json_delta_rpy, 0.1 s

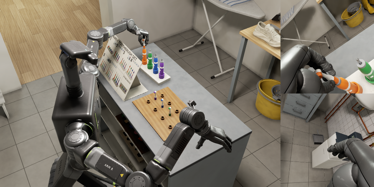R 558 -236 390, 0 0 -100, 100 0 0, 96, tips 15 -12 123, 21 106 124, 4 106 125, -13 107 122, -28 104 102. L 329 822 200, 4 2 -100, -88 -48 -4, 3, tips 15 -36 124, 25 -55 126, 5 -53 125, -10 -43 56, -22 -42 51. Base. Camera 255 -985 1398, 1 73 -68, 100 -4 -3

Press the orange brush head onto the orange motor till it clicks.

{"left": {"position": {"x": -0.3, "y": 0.6, "z": -0.2}, "grip": 0.00, "thumb": {"thumb_x": -0.8, "thumb_y": 6.1, "thumb_z": 2.3}, "index": {"index_x": 0.8, "index_y": -3.0, "index_z": 0.7}, "middle": {"middle_x": 0.0, "middle_y": -2.2, "middle_z": 0.8}}}
